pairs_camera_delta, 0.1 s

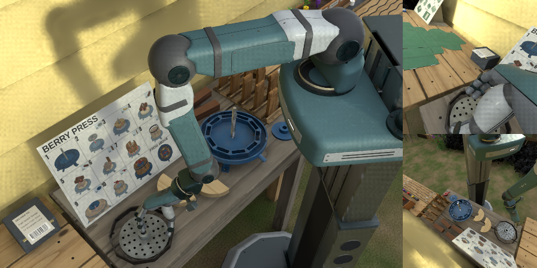R -126 264 1152, -9 91 40, -98 -16 14, 56, tips 15 11 125, 21 82 125, 4 83 125. Base. Camera 1153, -1 -68 -73

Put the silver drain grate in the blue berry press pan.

position x=-32 y=-11 z=+50 rotation rx=-2.7 ry=+5.9 rz=+7.1 thumb thumb_x=+0 thumb_y=+0 thumb_z=+0 index index_x=+0 index_y=+0 index_z=+0 middle middle_x=+0 middle_y=+0 middle_z=+0 | base forward=+0 left=+0 turn_left=+0.0
